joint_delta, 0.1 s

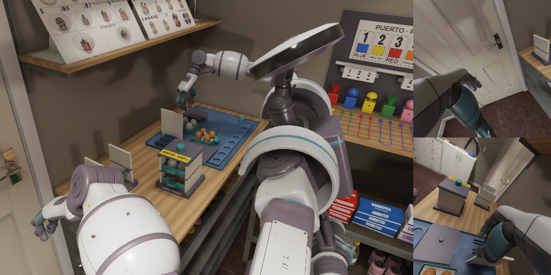R joints 67 83 -39 91 117 -77 -61, 603 -566 241, -3 0 -100, 43 90 -2, 20, tips 21 38 153, 29 78 155, 6 79 155. L joints 82 95 -52 133 70 -65 45, 547 417 304, 1 0 -100, -100 -1 -1, 119, tips 22 14 152, 30 -130 154, 6 -130 154. Torso joints 471. Base. Camera 99 837 931, 23 -83 -51, -95 -29 5

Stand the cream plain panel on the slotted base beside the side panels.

R543488457480507483462500t500501500m500500500 L499500499500499501500500 T501 B500500500
